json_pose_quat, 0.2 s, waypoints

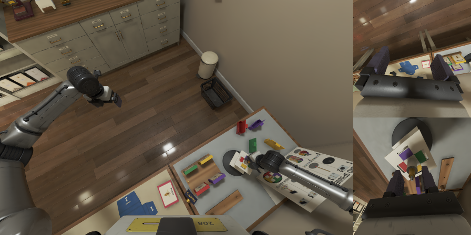R 229 -426 218, 0 -1 -100, -87 -50 0, 42. L 494 325 443, 0 0 -100, 0 -100 0, 94. Base. Camera 215 0 984, 35 0 -94, 0 -100 0
{"right": {"position": [0.229, -0.426, 0.218], "rotation": [0.002, 0.866, -0.500, 0.003], "gripper": 0.042}, "left": {"position": [0.494, 0.325, 0.443], "rotation": [0.000, 1.000, 0.000, 0.000], "gripper": 0.094}, "base": [0.000, 0.000, 0.000]}

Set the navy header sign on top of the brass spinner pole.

{"right": {"position": [0.218, -0.409, 0.245], "rotation": [0.001, 0.868, -0.496, -0.003], "gripper": 0.050}}
